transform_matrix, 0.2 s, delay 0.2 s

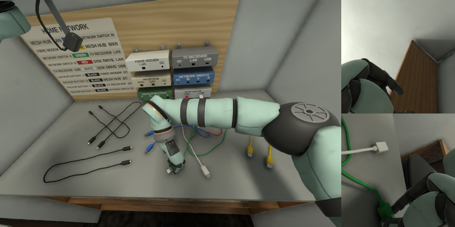R 374 94 18, -21 16 -96, -62 -79 0, 4, tips 15 27 105, 13 49 106, 5 37 56. L 505 181 500, 97 -13 21, 21 88 -42, 16, tips 13 -19 104, 13 -59 105, 5 -36 62. Base. Head 17 27. Camera 245 28 415, 67 25 -70, 27 -96 -9
right matrix: 0.758 -0.618 -0.207 0.374 -0.597 -0.786 0.162 0.094 -0.263 0.000 -0.965 0.018; gripper: 0.004; thumb: 0.015 0.027 0.105; index: 0.013 0.049 0.106; middle: 0.005 0.037 0.056
left matrix: 0.128 0.208 0.970 0.505 -0.449 0.884 -0.131 0.181 -0.884 -0.419 0.206 0.500; gripper: 0.016; thumb: 0.013 -0.019 0.104; index: 0.013 -0.059 0.105; middle: 0.005 -0.036 0.062
base: 0.000 0.000 0.000
head: 0.291 0.476

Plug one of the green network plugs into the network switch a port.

right matrix: 0.758 -0.619 -0.207 0.374 -0.597 -0.786 0.162 0.094 -0.263 0.000 -0.965 0.018; gripper: 0.008; thumb: 0.015 0.024 0.105; index: 0.013 0.052 0.107; middle: 0.005 0.037 0.054
left middle: 0.005 -0.037 0.062
